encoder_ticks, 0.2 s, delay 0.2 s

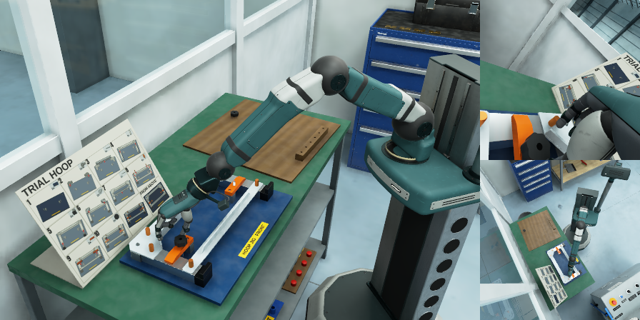R joints 0 52 80 1 0, 784 17 908, 16 0 -99, 99 0 16, 30, tips 9 16 124, 15 77 126, 6 44 74. Torso joints 647. Base. Camera 896 926 1746, -26 -79 -55, -95 31 1
2046,2645,2960,2058,2049,30,9,16,124,15,77,126,6,44,74,647,0,0,2048

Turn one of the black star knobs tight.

2024,2640,2970,2061,2050,34,18,13,124,15,77,126,6,44,74,647,0,0,2048
